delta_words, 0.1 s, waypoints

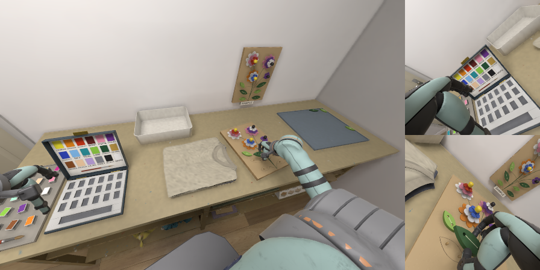R 320 538 416, 0 100 0, 0 0 100, 14, tips 14 21 91, 15 56 92, 6 38 53. L -368 354 142, 0 100 0, 50 0 -87, 81, tips 13 10 103, 18 -89 104, 3 -90 105. Base. Head -30 40. Camera 607, 3 70 71, 100 -5 0

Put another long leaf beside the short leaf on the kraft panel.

R down 38 tipaway 0 close 14t500503498i501494498m500499501 L right 1 tipaway 0 B500501500 E501500
